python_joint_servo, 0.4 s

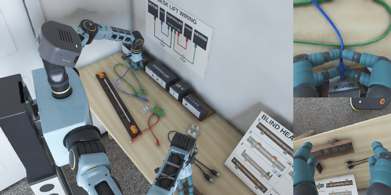R joints -21 96 24 131 97 -89 -47, 352 -320 193, 0 0 -100, 0 100 0, 112, tips 19 -66 131, 19 66 131, -19 66 131, -19 -66 131. L joints 91 59 -123 61 -79 66 101, 487 519 22, -8 9 -99, -19 97 11, 0, tips 19 6 108, 19 -6 109, -19 -10 107, -19 10 107. Torso joints 659. Base. Camera 64 -739 1142, 26 64 -72, 93 -37 0
right.servo_j([-0.365, 1.682, 0.425, 2.281, 1.686, -1.546, -0.819])
right.gripper.move(0.112)
right.move_thumb(0.019, -0.066, 0.131)
right.move_index(0.019, 0.066, 0.131)
right.move_middle(-0.019, 0.066, 0.131)
right.move_ring(-0.019, -0.066, 0.131)
left.servo_j([1.588, 1.032, -2.152, 1.064, -1.370, 1.160, 1.771])
left.gripper.move(0.000)
left.move_thumb(0.019, 0.006, 0.108)
left.move_index(0.019, -0.006, 0.109)
left.move_middle(-0.019, -0.010, 0.107)
left.move_ring(-0.019, 0.010, 0.107)
torso.move(0.659)
base.move(0.000, 0.000, 0.000)

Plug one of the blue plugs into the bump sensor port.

right.servo_j([-0.370, 1.693, 0.426, 2.277, 1.691, -1.538, -0.819])
left.servo_j([1.562, 0.988, -2.138, 0.984, -1.339, 1.169, 1.732])
left.move_thumb(0.018, -0.004, 0.100)
left.move_index(0.019, 0.011, 0.093)
left.move_middle(-0.019, 0.004, 0.095)
left.move_ring(-0.019, -0.004, 0.095)
